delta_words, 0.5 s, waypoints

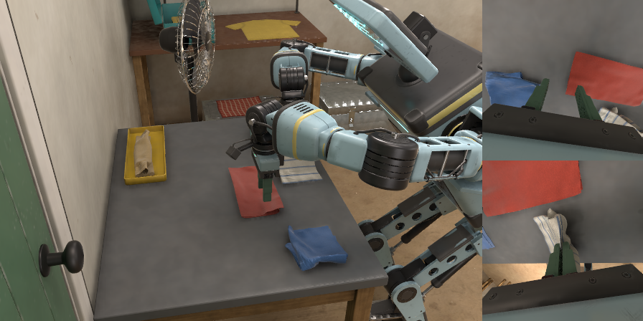R 147 714 1212, 5 97 -25, -16 25 95, 3. L 47 692 966, 0 100 -1, -17 1 99, 49. Base. Camera 1554, -1 53 85, 100 2 0

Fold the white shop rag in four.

R left 6 down 30 away 41 tipnear 12 tipright 2 open 1 L left 16 down 15 away 77 tipaway 0 open 6 B500500500
